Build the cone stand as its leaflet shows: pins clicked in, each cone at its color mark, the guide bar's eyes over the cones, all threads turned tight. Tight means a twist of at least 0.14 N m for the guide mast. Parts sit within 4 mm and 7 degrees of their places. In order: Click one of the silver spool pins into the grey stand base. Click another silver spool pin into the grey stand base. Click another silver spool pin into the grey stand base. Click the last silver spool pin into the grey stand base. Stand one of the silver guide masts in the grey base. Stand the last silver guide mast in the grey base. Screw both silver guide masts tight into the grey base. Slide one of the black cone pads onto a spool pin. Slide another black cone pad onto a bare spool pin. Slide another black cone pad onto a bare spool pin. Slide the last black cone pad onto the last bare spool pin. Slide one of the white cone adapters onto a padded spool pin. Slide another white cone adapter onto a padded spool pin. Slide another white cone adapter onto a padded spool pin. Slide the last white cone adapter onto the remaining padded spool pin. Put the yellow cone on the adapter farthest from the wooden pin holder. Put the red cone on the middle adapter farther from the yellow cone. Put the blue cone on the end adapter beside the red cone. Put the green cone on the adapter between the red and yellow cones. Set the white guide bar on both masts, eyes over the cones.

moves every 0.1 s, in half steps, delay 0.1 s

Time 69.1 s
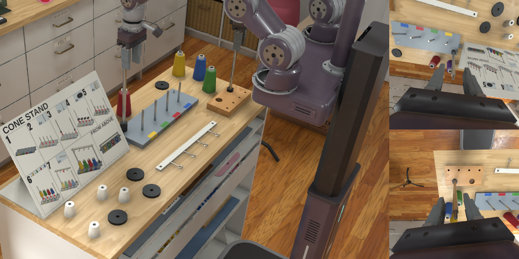C536 R566747729500600500463500407044e589625706 L471729648500600500447500415044e518628620

R498518499
R498506499
hold
R501498498
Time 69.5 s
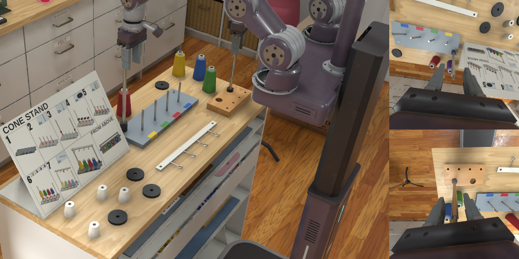C536 R565751729500600500463500407044e586629708 L471729648500600500447500415044e518628620

R503498499500500500460
R503498499500500500460
R501498498500500500467
hold
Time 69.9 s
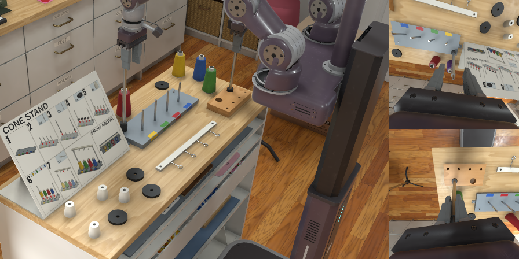C536 R565751729500600500463500407011e586629708 L471729648500600500447500415044e518628620

hold
hold
R503484499
R503466499
R503450499
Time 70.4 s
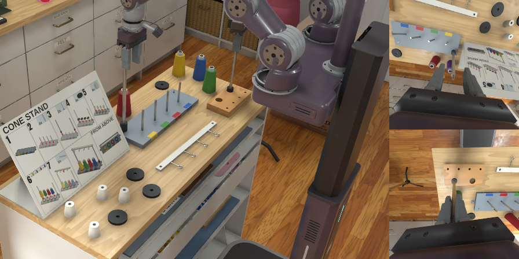C536 R565749729500600500463500407011e587629707 L471729648500600500447500415044e518628620

R500442496
R487448489
R469462481
R446480469
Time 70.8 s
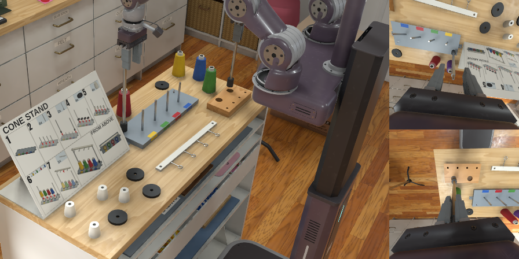C536 R564738728500600500463500407011e590621703 L471728648500600500447500415044e518628620

R424490461
R409498458
R401502461
R396506472
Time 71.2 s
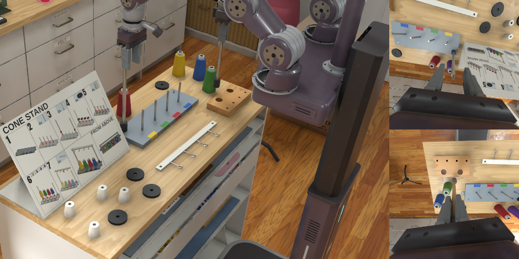C536 R547737720501600501463501407011e582622698 L471729648500600500447500415044e518628620

R392506485
R393506497
R395506505
R407506508
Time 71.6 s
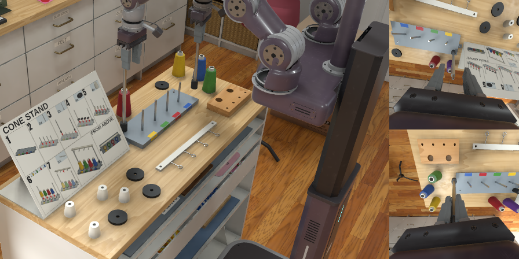C536 R525738718501600500463501407011e570630695 L471729648500600500447500415044e518628620

R421504511
R445502509
R466500506
R486500502
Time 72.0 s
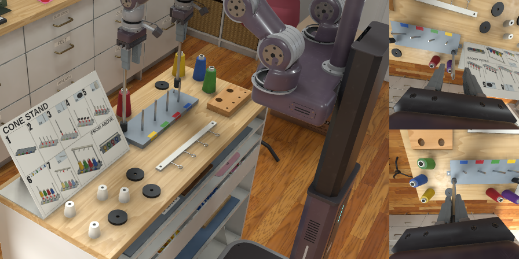C536 R509739720500600500463500407011e562641696 L471729648500600500447500415044e518628620

hold
hold
hold
R502498501
hold
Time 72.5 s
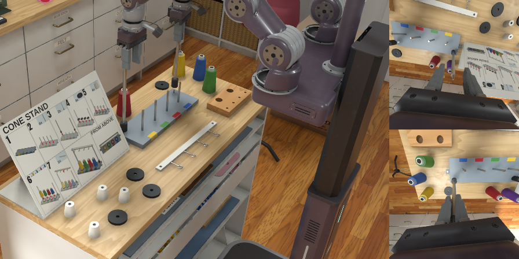C536 R508740720500600500463500407011e561642696 L471729648500600500447500415044e518628620

hold
hold
R504504497 L503498499
R503512495
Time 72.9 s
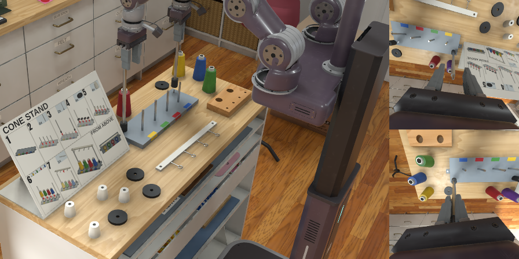C536 R508740720500600500463500407011e561642696 L471729648500600500447500415044e518628620

R503516495
R502516496
R503514499
R503512499
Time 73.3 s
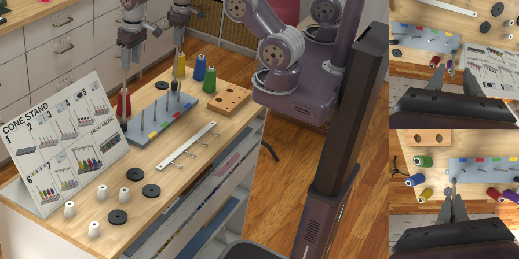C536 R508744719500600500463500407011e560644696 L471729648500600500447500415044e518628620

R503506499
hold
hold
R503502499
R503504499
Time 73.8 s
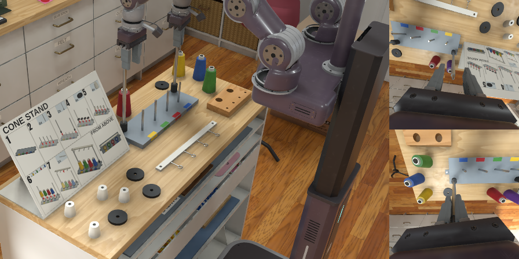C536 R508745719500600500463500407011e560646696 L471729648500600500447500415044e518628620

R503504499
R503504499499500502511
hold
hold
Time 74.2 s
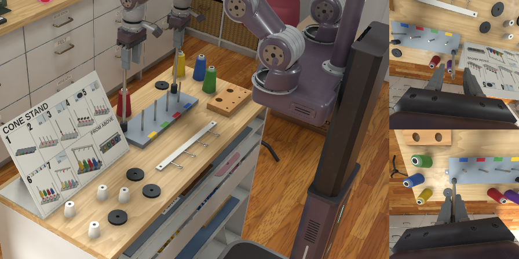C536 R508746720500600500463500407011e560647697 L471729648500600500447500415044e518628620

hold
R503498499502494501500 L501500498
R503498499502456501500 L497512501
R503498499500414500500 L494526504
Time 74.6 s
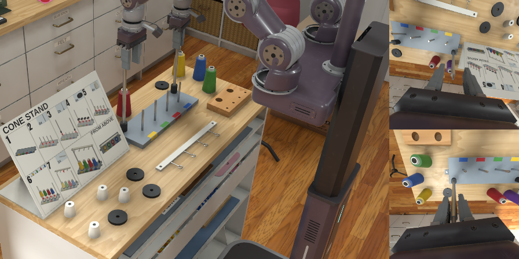C536 R508747719499600500465500406022e560647696 L471729648500600500447500415044e518628620

R503498499501392498500 L488544505
R503498499503390499500 L485556508501498503500
R501498498502390501500 L485556508
R501498498500388500500 L489548508502500501478
